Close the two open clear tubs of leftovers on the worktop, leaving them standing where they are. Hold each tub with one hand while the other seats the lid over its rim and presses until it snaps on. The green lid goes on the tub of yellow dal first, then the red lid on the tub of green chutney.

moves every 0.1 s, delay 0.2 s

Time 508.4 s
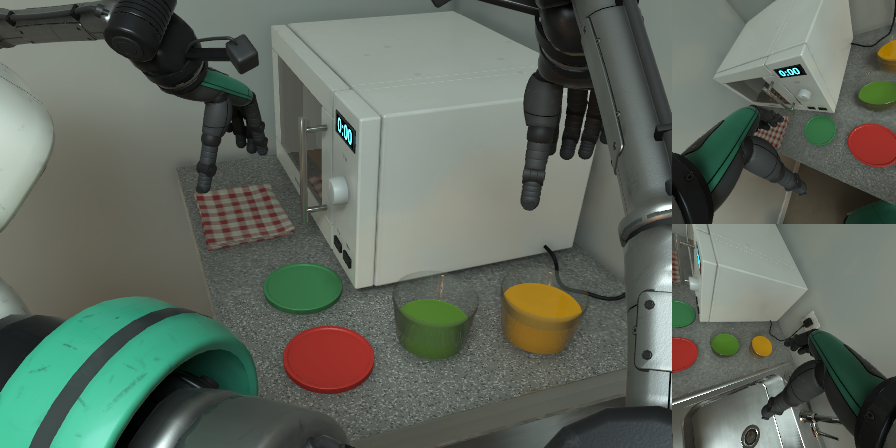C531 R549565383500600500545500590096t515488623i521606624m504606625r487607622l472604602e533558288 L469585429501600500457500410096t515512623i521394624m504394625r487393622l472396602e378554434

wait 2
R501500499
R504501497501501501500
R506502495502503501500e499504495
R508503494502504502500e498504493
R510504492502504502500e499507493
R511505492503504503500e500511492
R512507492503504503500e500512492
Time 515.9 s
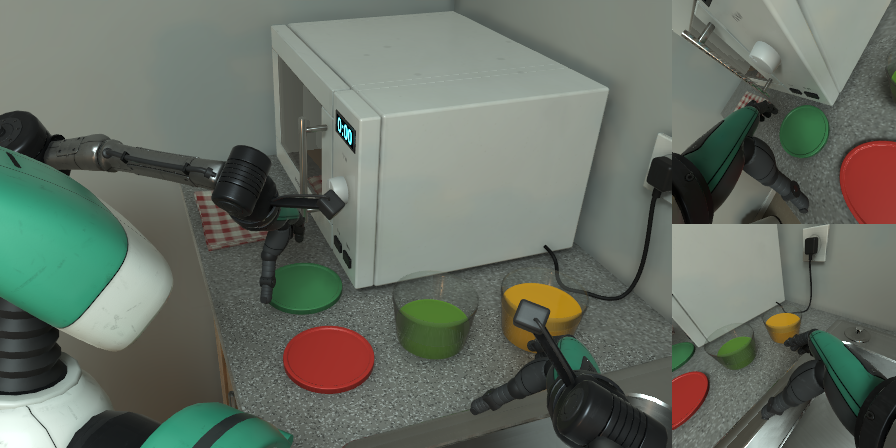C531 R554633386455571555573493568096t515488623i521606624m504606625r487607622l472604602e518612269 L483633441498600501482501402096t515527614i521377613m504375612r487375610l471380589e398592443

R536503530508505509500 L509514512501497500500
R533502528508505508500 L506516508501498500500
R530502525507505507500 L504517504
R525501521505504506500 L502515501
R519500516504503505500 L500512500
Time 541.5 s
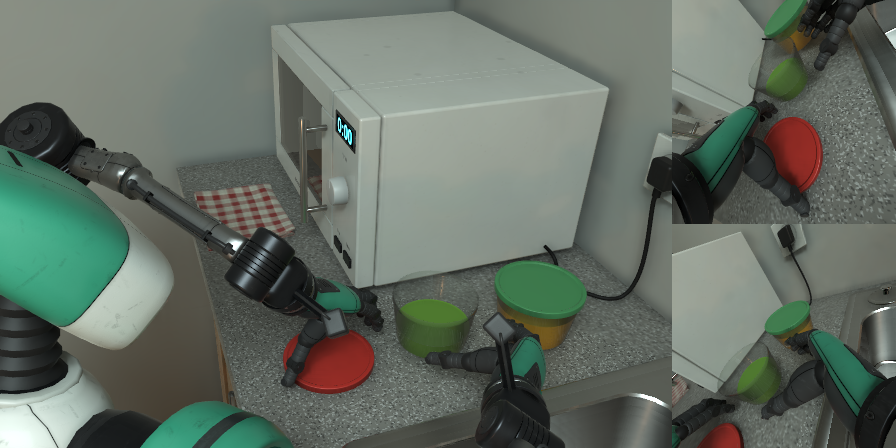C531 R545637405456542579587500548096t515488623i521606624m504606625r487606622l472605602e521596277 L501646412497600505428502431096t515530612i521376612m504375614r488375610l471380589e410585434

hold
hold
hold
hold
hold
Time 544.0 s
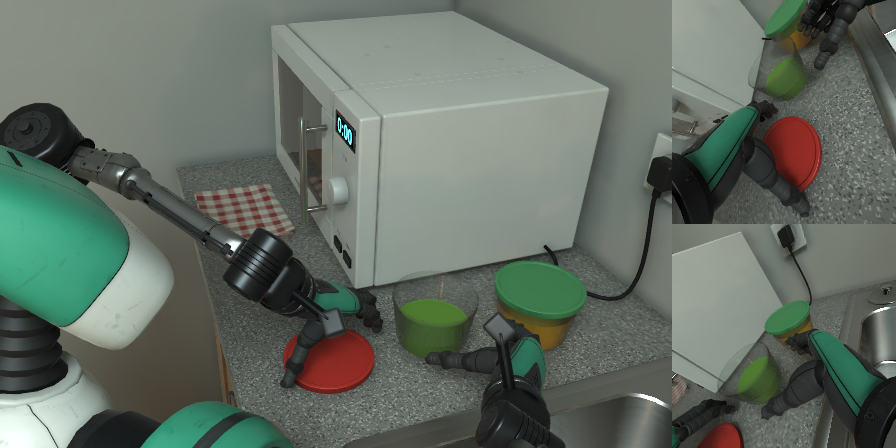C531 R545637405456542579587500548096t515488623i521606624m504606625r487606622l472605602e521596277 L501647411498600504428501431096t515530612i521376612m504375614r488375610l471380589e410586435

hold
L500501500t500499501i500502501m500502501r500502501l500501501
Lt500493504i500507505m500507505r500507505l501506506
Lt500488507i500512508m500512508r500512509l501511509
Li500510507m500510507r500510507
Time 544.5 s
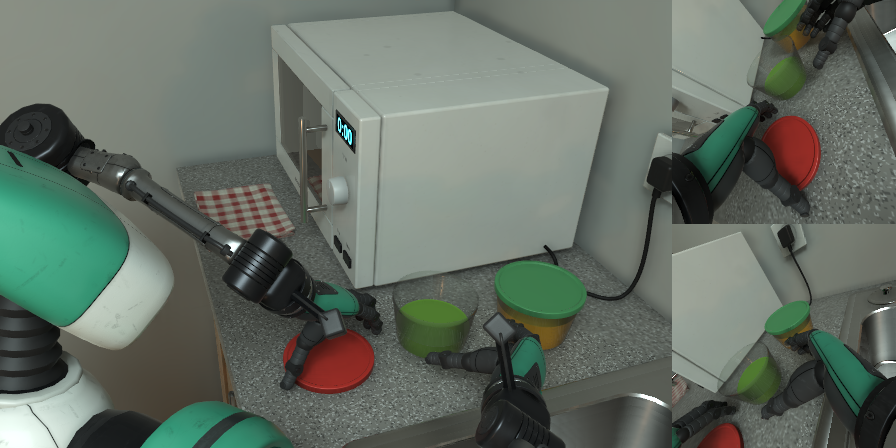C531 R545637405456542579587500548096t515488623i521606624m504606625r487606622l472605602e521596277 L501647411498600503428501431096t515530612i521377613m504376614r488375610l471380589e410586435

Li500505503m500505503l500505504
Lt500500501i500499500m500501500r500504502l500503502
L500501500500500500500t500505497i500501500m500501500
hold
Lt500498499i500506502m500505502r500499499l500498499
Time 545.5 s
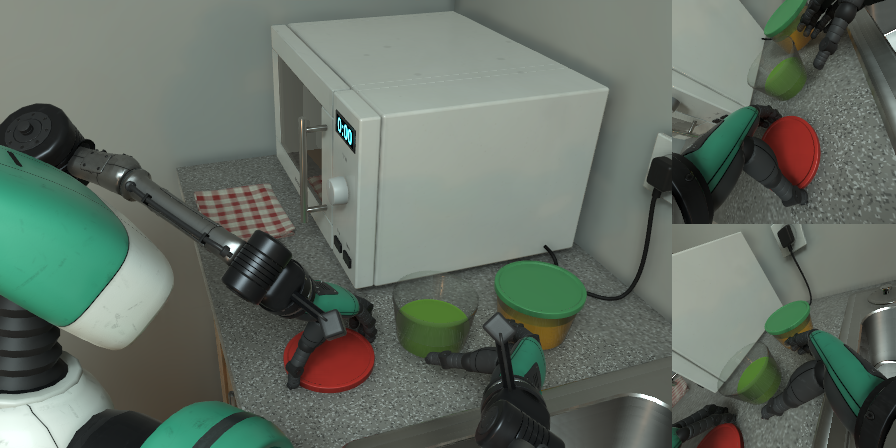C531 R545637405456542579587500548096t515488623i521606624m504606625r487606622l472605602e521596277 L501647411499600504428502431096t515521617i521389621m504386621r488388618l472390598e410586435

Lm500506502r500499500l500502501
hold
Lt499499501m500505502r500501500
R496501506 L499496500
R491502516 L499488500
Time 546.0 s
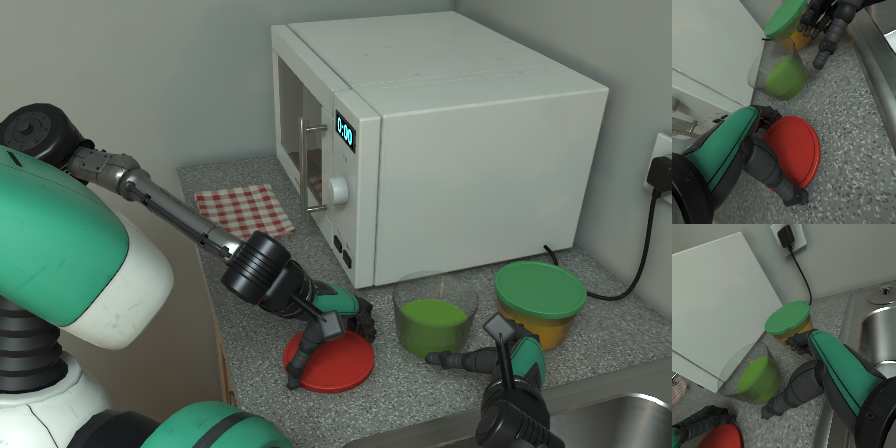C531 R545637405456542579587500548096t515488623i521606624m504606625r487606622l472605602e522596277 L501647411499600504428503431096t516521617i521389621m504386622r487390620l472396602e410586435

R487503523 L500476499498500499500t499496501i500504502m500502501l500501501
R486504524 L499466497498500498500
R487504521 L504460497496500497500e494490496
R490503516t500503501i500498501 L513457497494500494500e497492496
R494501509t500510501i500489501m500494500r500494500l500496503 L526464501494500493500e508499495
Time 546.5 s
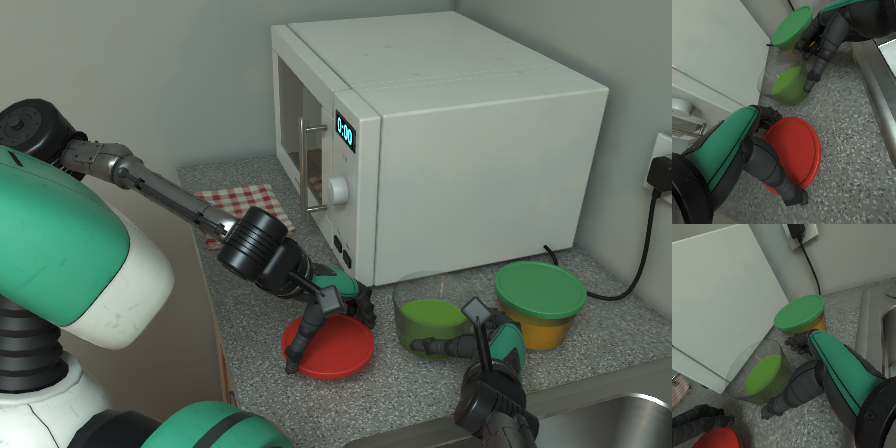C531 R540639414456542579587500549096t515488623i521606624m504606625r487606622l472605602e525584289 L500638410500600502428502431096t515521618i521390622m504388623r487391620l472397603e408584435

R498500503500501500500t500515501i500486502m500488500r500489500l501491505 L539477508494500495500e520505492
Rt500502501i500499501m500488500r500489500 L546487514495501496500
Rm500488500r500489500l501492504 L546491518497501496500
Rt500509502i500493501m500501500r500497500l500497501 L541493519498500496500
Rt500514502i500490501m500504500 L535495518499499497500
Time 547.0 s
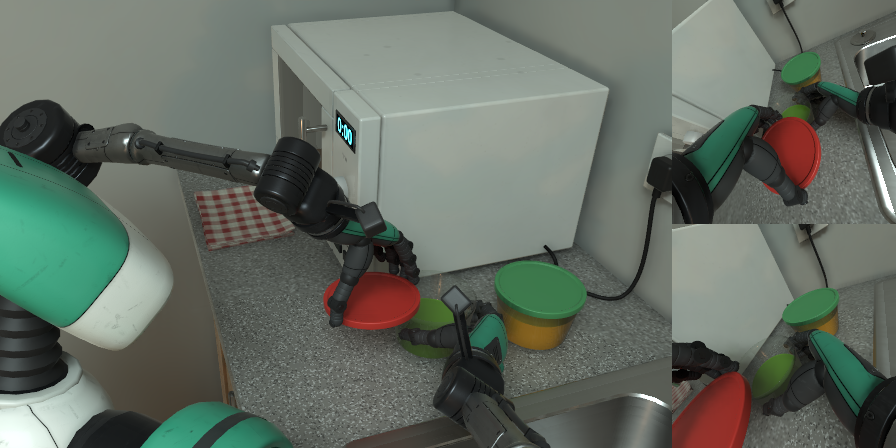C531 R537640419457542579588500548094t515491623i521603625m504598625r487596622l472597606e527579296 L517622413509599492428501431096t515521618i521390622m504388623r487391620l472397603e414584431

R499499500i500493501 L528497516499500498500
Rt500510501i500494501m500499500 L522499513
Rm500498500 L514499508
L506499503
Lt501497501i499504501r500502501
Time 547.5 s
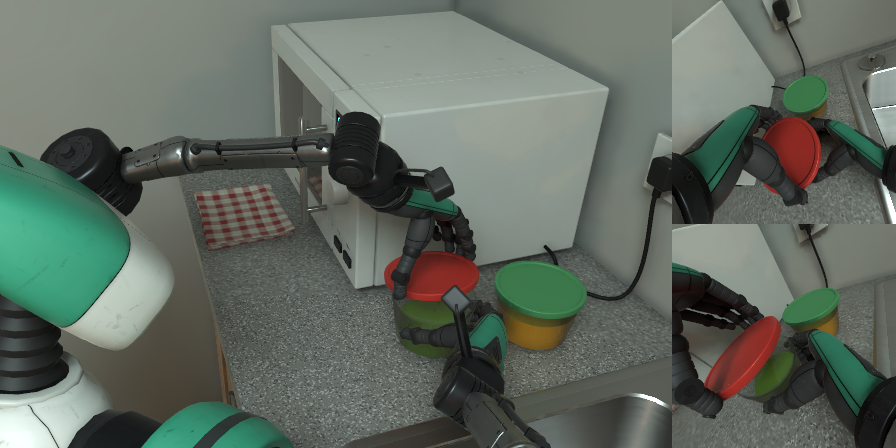C531 R537640419457542579588500548091t515495624i521602625m504599625r487593622l472594607e527579297 L534619422513599489428501431096t515521618i521390622m504388623r487391620l472397603e427590424

L499500500500499499500
hold
hold
Lt498497501r500502501
hold
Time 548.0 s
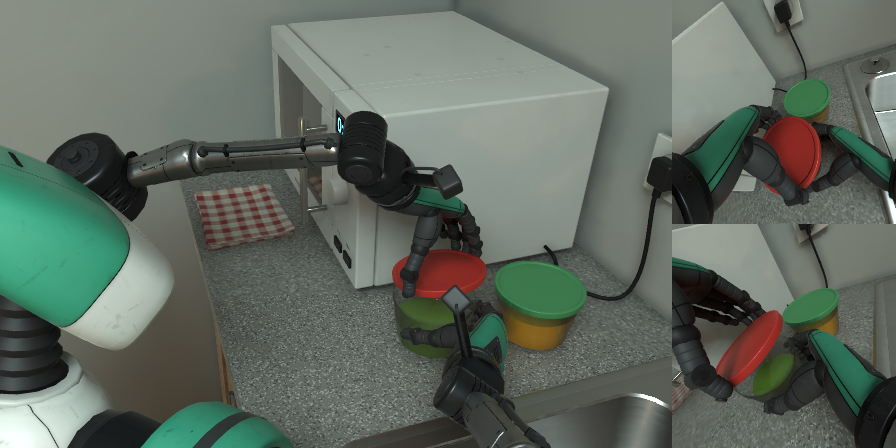C531 R537640419457542580588500548090t514495624i521602625m504598625r487593622l472594607e527579296 L536619423514598489428502430096t516521618i521390622m504388623r487391621l472397603e428590423

hold
Lr501503501
L500499499
hold
Rt502507501i500492501
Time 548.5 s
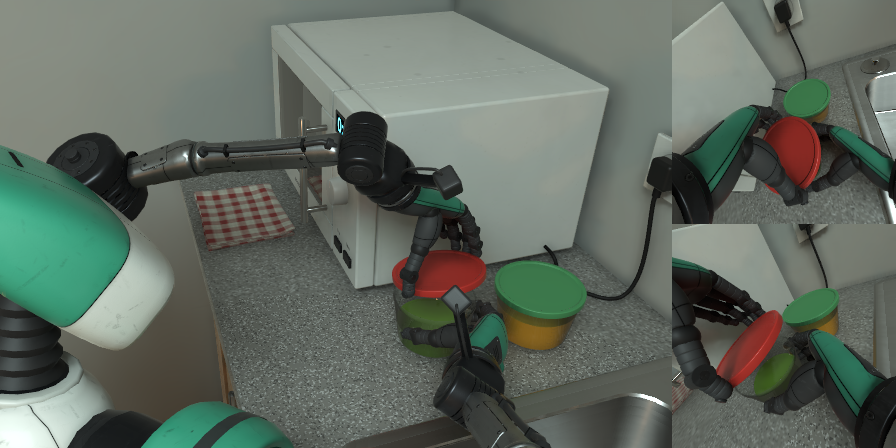C531 R537640419457542580588500548089t514495624i521601625m504598625r487593622l472594607e527579296 L536619423514598489428502430096t515521618i521390622m504388623r487391621l472397603e428590423

L499499500
Ri500494501 L499500501
R500498499 L499506506
L498512510e496502506
L498514509
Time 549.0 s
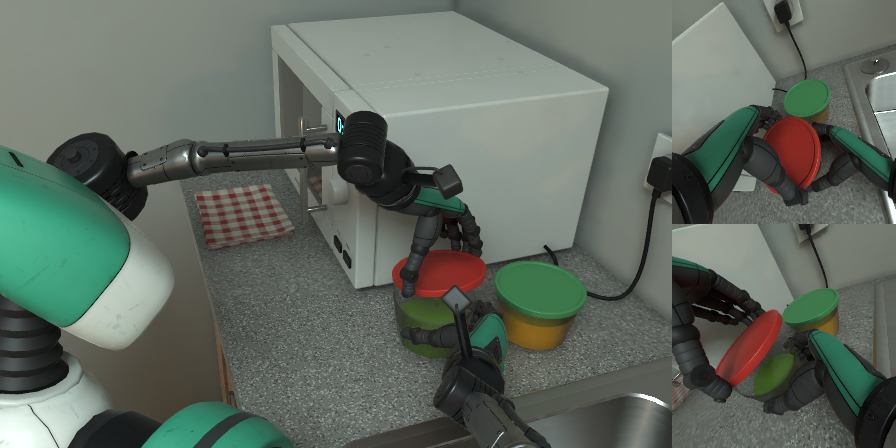C531 R537640419457542580588500548089t515495624i521600624m504598625r487593622l472594607e527579297 L536619423514598489428502430096t515521618i521390622m504388623r488392621l472397603e428590423

L499512505
L500510501
Ri500493501 L500508499
L500507499
R499500500 L500506499
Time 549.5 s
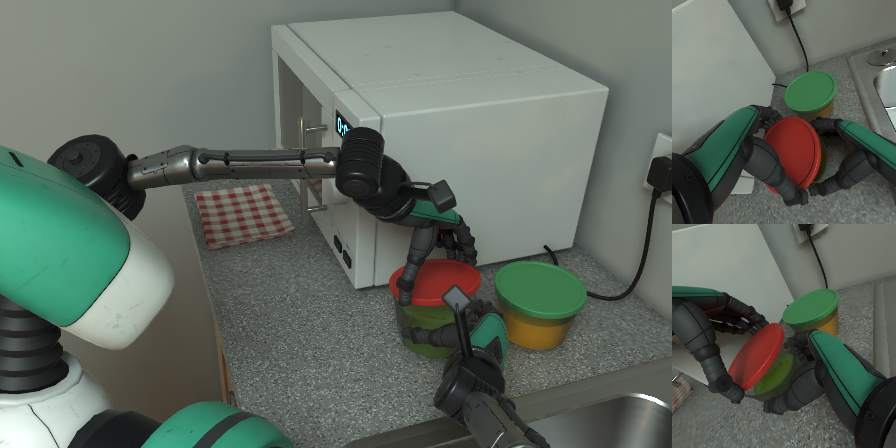C531 R537639419457542580588500548089t515495624i521601624m504598625r487593622l472594607e526579296 L535626426514598489428502431096t515521618i521390622m504388623r488392621l472397603e427592426

L500507499t498496501r500503501
L501507499t498497501i500503501m500501500r500502501
R500499500 Lt500499500i500501500r500501500
L500502500t500501500i500499500m500499500r500499500
Lt499502499i500498499m500498499r500499499l500499499
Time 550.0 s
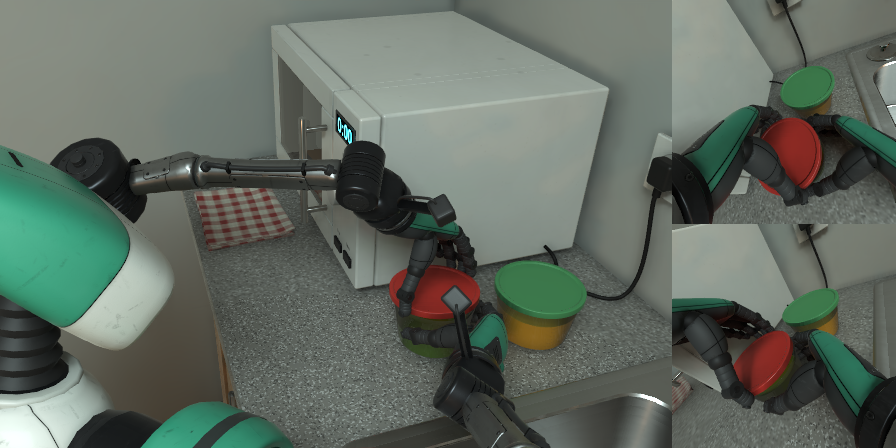C531 R537640418457542579588500548088t515495624i521600624m504598625r487593622l472594607e527579296 L536629426514598489428502431096t515521618i521390622m504388623r488391621l472397603e427594427

Lt500503499i500498499m500498499r500498499l500498499
Lt500503498i500498498m500497498r500497498l500497498
Lt503506496i500494495m500493495r500493496l500494496
Lt499504497i500494496m500494495r500494495l500491493
Lt499501499i500495497r500493495
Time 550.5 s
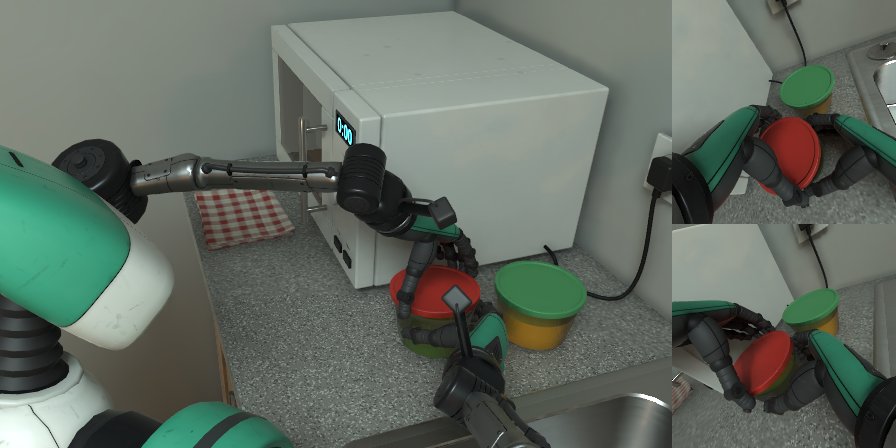C531 R537639419457542580588500548088t515495624i521600624m504598625r487593622l472594607e527579296 L536630426514598489428502431096t516524616i521387620m504386622r487389620l472397603e427594427

Lt498498501r500495496
L499498499t499498501
L499493499r500499499l499496497
L500487500t500497501i500503502m500504502r500504503l499507505
L500483500t500492505i500509506m500509506r500509506l499512507
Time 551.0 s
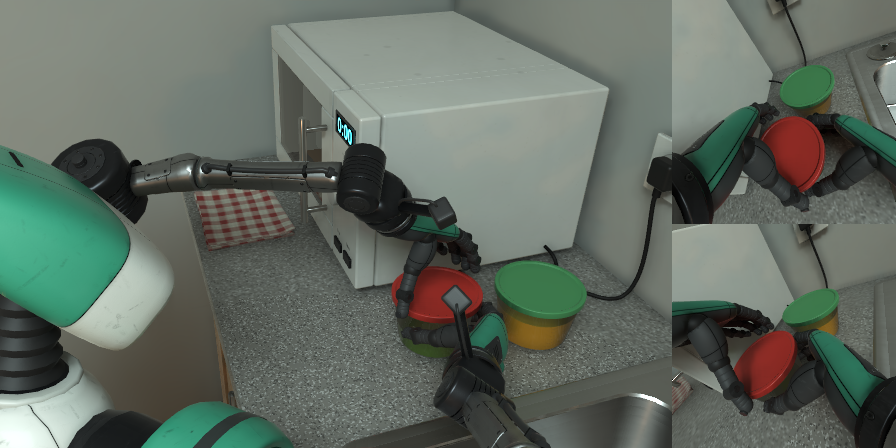C531 R537639419457542580588500548088t515495624i521600624m504598625r487593622l472594607e527579296 L536630426514598489428502430096t515526615i521381616m504380617r487380613l473391599e427594427

L500483499t500488507i500512507m500512507r500512507l500513508
L499489499501501500500i500512507m500512506r500512506l500507504
L499496499501501499500t500493504i500512504m500512503r500512503l500502501
Rt500506501i500493502 Lt500495502i500511502m500511501r500510501l500504502
L499500500t500491502i500508501m500511500r500512500l500505502
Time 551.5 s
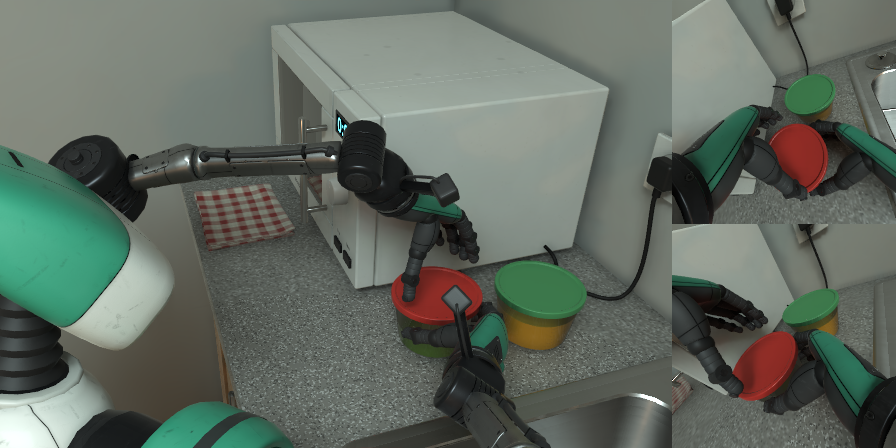C531 R537639419457542580588500548088t515495624i521600624m504598625r487593622l472594607e527579296 L536623426514599489428503431096t515516621i521392623m504392624r487392620l473403606e428592425

Lt500489501i500509500m500512500r500512500l500505502
Lt500490501i500506500m500506500r500505500
Lt500489500i500505500m500505500r500505500
Lt500494500i500504500m500504500
Lt500495500i500504500
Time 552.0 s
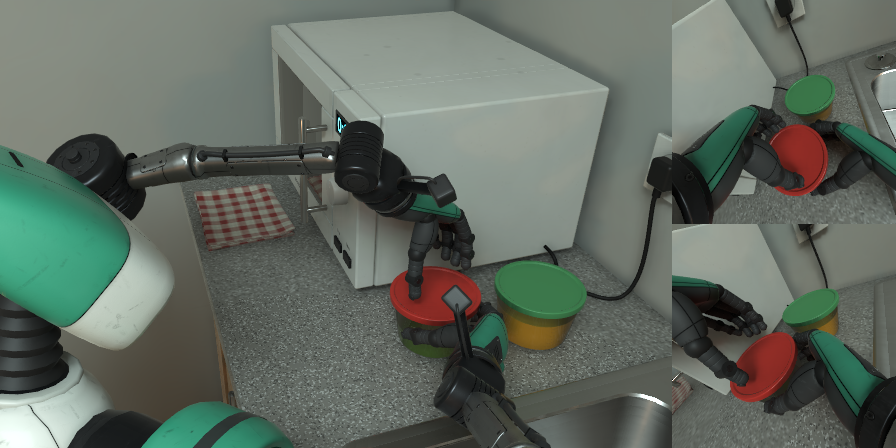C531 R537639419457542580588500548088t514495624i521600625m504598625r487593622l472594607e527579296 L536623426514598490428503431079t515502624i521408625m504409625r487409621l473409609e427592426

Lt500496500m500501500
L499501500t500498500
L499503500
Rt502507501i500494501 L500505500
L500505500m500501500
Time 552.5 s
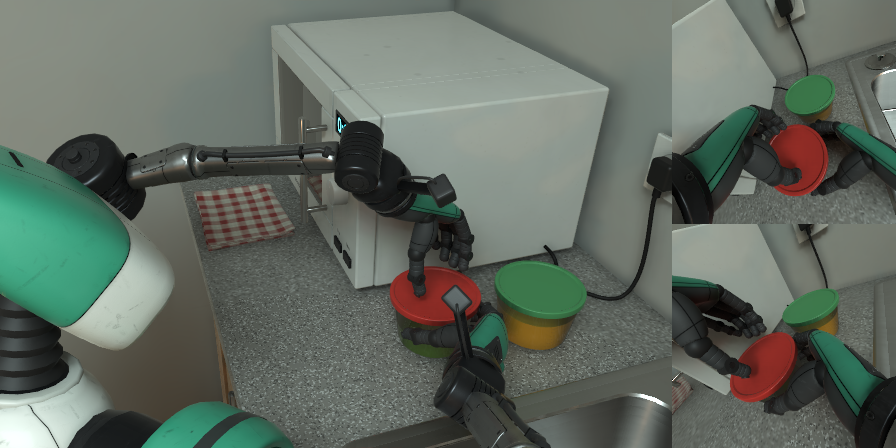C531 R537639419457542580588500548088t514495624i521600625m504598625r487593622l472594607e527579296 L535623426514598490428503431066t515494624i521413625m504412625r488412621l473410609e427592426

L500505499
L499505500e498497500
L499506500e498497500
L499505500e500500501
L500507500e502505502
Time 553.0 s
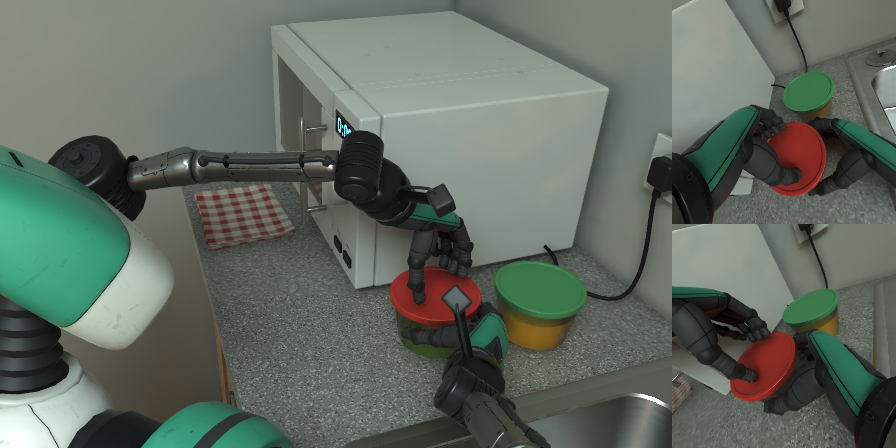C531 R537639419457542579588500548088t514495624i521600625m504598625r487593622l472594607e527579296 L536626426514598490428503431066t515494624i521413625m504413625r488412621l473410609e427592426

L500509500e501504502
L500511500m500499501
L500514500
L500516499m499499501
L500519499t498499501
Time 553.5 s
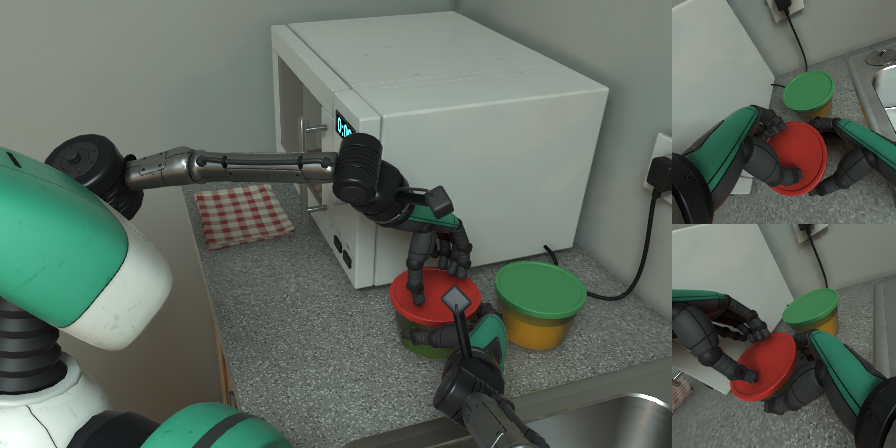C531 R537639418457542580588500548088t514496624i520600625m504598625r487593622l472594607e527579296 L535626426515598489428504431066t516494624i521413625m505413625r488412621l473410609e426592427

L501521500
R501501501 L502501501m498500502
Lt497500501
L501502500
Lt500500499
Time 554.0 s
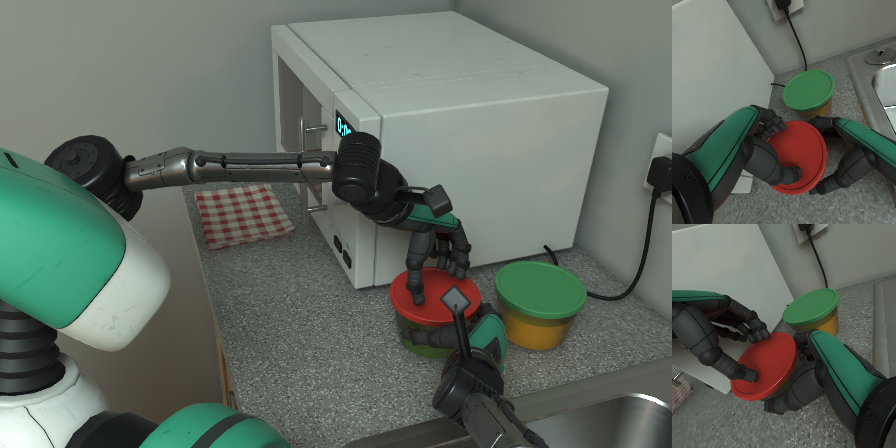C531 R537640418457542580588500548088t515496624i520601625m504598625r487593622l472594607e527579297 L535626426514598489427502431066t516493625i521413625m505412625r488412621l473410609e427593426

hold
hold
Rt500504501i500496501 L500498500
Rt500501500i500499500 L500492500t501503500i500498500m500497500r500498500l500498499
Rt500499500i500501500m500501500r500501500l500501500 L500488500t501508500i500492500m500492499r500493500l499494498
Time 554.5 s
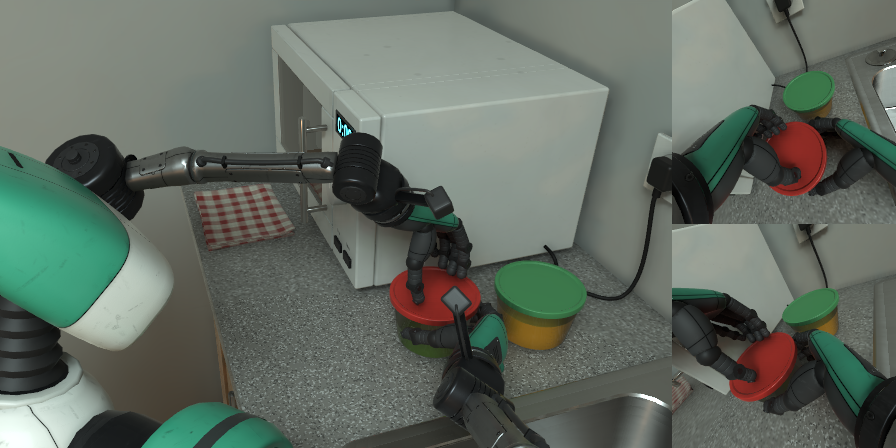C531 R537640419457542580588500548088t515495624i521600625m504598625r487593622l472594607e527579296 L535626426515598490428504431066t514493624i521413625m503413626r488412621l473410609e426592427

R501499498t500499500i500502500m500502500r500502500 L500485499t500513500i500487500m501487499r500489500l499490496
R506497488t500498500i500502500m500503500r500503500l500502499 L499481497t500513500i500486500m501486500r500486500l500491496
R512494478t500498500i500503500m500503500r500503500l500503499 L498477493t500510500m501491500l500492496
R515491472t500493499i500504499m500507500r500510500l500507496 L495476486l500495497e498485491
R516490469r500510500l500510495 L493478480e496485492
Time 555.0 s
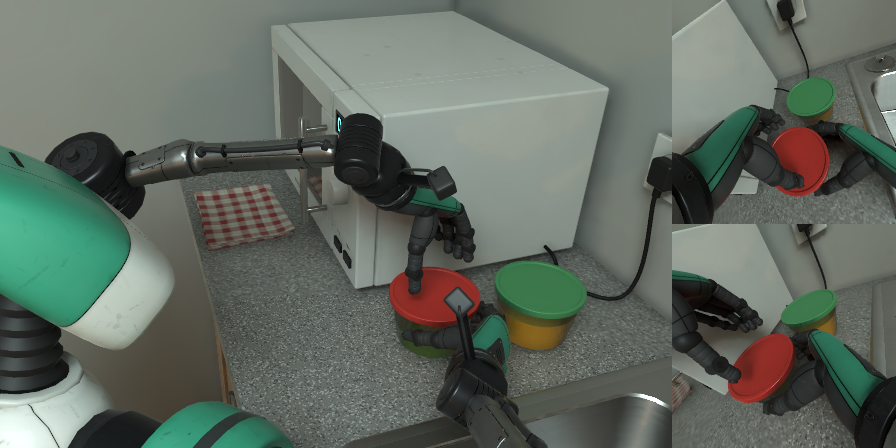C531 R539639417457543580588500548092t515493624i521603625m504599625r487595622l472595607e526581293 L535619426515598490428503431092t515506624i521400625m504400626r487400622l472402606e427591425

R515487469t500497500i500501500r500508500l500507497 L490480476e495485493
R513478471l499506497e480543466 L489482472l500500501e493481490
R512470473e481535474 L488483471l500501501e493480489
R511469477 L488485473l499500500
R509473483 L490487477
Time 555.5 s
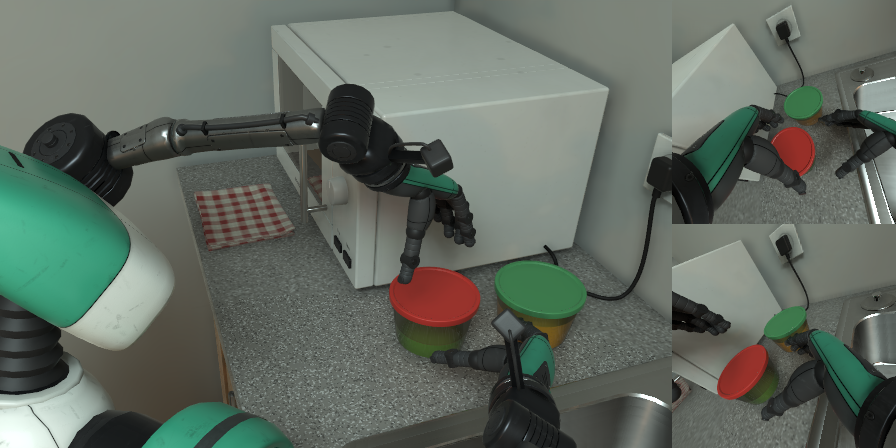C531 R547632401457542580588500548096t515487623i521607624m504606626r487607622l473603603e517601272 L531608414515598490428504431096t515511623i521396625m504396626r487395622l472397603e425582420

R505479489 L493491482500500501500l500499499
R503484492 L496493487l500498499e498491491
R501491496 L498496493e497493493
R500497499
hold
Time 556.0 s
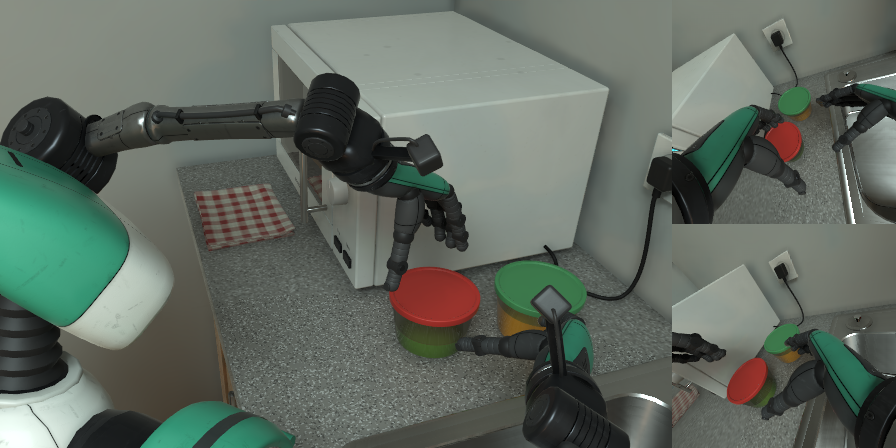C531 R551619392457542580588500548096t515488623i521606624m504606625r487607622l472605602e511608267 L527601403514598490428503431096t515511623i521396625m504396626r487395622l473399604e423576416

hold
hold
hold
hold
hold
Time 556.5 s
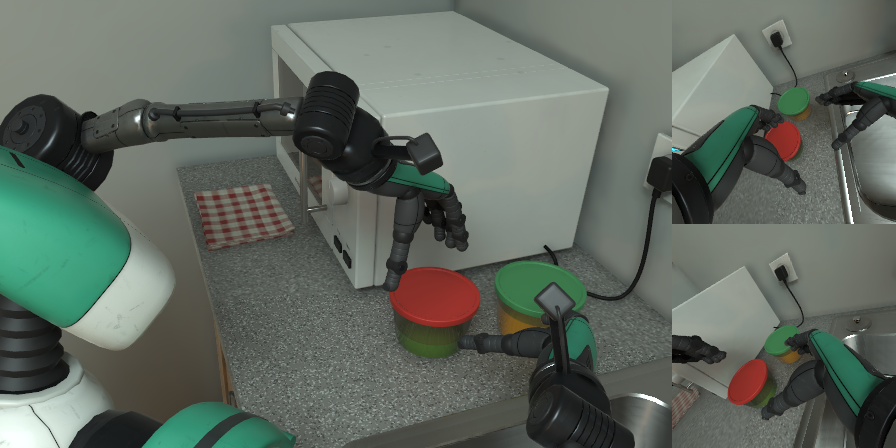C531 R551618392457542580588500548096t515488623i521606624m504606625r487607622l472605602e511609267 L527601402514598490428503431096t515511623i521396625m504396626r487395622l472397603e422575415

hold
hold
hold
hold
hold
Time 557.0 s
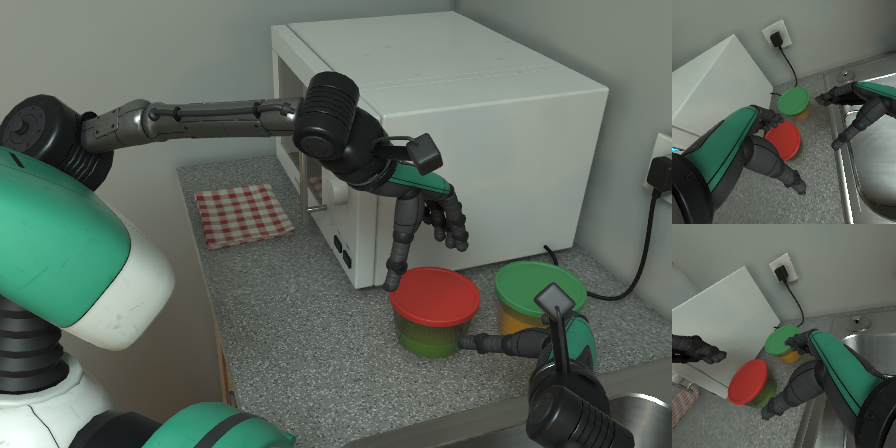C531 R551618392457542580588500548096t515488623i521606624m504606625r487607622l472605602e511609267 L527601402514598490428503431096t515511623i521396625m504396626r487395622l472397603e422575415

hold
hold
hold
hold
hold
